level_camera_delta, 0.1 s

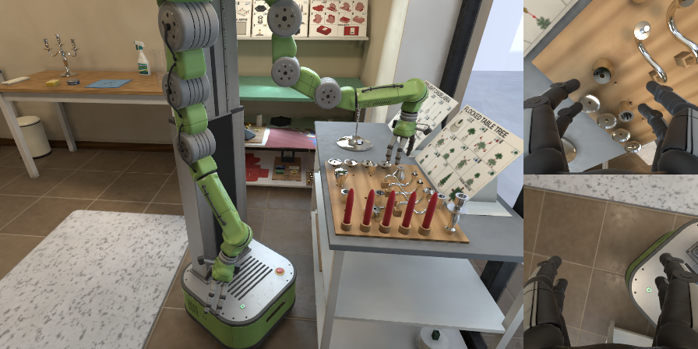R -175 877 734, -38 92 -13, -14 8 99, 126, tips 18 -74 147, 18 74 147, -18 74 147, -18 -74 147. L 538 548 1119, -2 100 0, -69 -1 -72, 88, tips 18 55 147, 18 -49 147, -18 -49 147, -18 49 147. Base. Camera 1379, 0 49 87, 100 1 0

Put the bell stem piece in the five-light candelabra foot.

R500500500500500500500t500500500i500500500m500500500r500500500 L523515497500502498483t500492500i500511500m500511500r500488500 B500500500
